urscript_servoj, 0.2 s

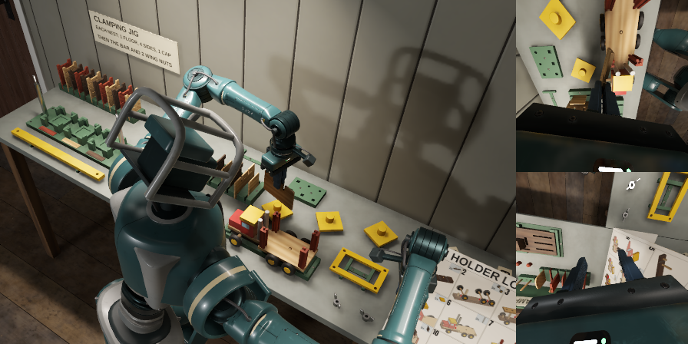R joints 118 76 -94 104 -77 110 -106, 389 -401 1043, 1 0 -100, 69 72 1, 56. L joints 115 29 -95 107 -67 91 -4, 390 74 1021, 0 0 -100, -99 -15 0, 4. Torso joints 323. Base. Camera -234 -693 1983, 43 59 -68, 83 -55 4
servoj([2.0606, 1.3219, -1.6458, 1.8117, -1.3525, 1.9189, -1.8515]) # right
rq_move(124) # right
servoj([2.0090, 0.5063, -1.6543, 1.8631, -1.1653, 1.5872, -0.0779]) # left
rq_move(245) # left
set_torso([0.323])
set_base([0.000, 0.000, 0.0000])

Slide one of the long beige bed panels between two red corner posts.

servoj([2.0040, 0.3432, -1.6629, 1.7478, -1.1585, 1.5563, 0.1177]) # left
rq_move(254) # left
set_base([0.000, 0.000, 0.0003])
